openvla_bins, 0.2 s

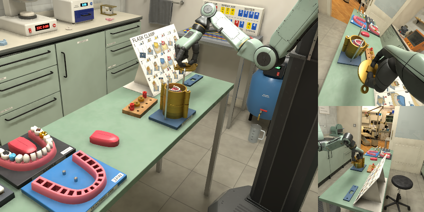R 125 -183 1328, -5 89 45, -84 21 -50, 8, tips 22 36 129, 24 74 131, 8 54 76, -14 52 68. Base. Camera 1489, 6 -88 -48

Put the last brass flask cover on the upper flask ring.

124 118 103 127 153 142 0 128 128 128 128 128 128 128 128 128 128 128 128 128 128 128
